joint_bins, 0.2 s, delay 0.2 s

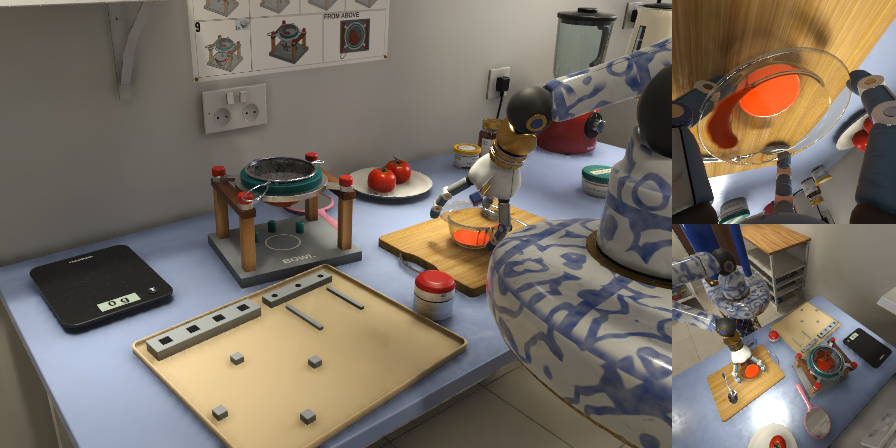R joints 88 80 69 131 -120 56 67, 449 -184 64, 40 -9 -91, 89 -21 41, 117, tips 0 -62 147, 62 35 148, -57 33 147. Torso joints 574. Base. Camera -169 693 526, 69 -60 -42, -65 -76 1

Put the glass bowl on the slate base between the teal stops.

128 128 128 128 128 128 128 217 128 129 129 128 128 128 128 128 128 128 128 128 128
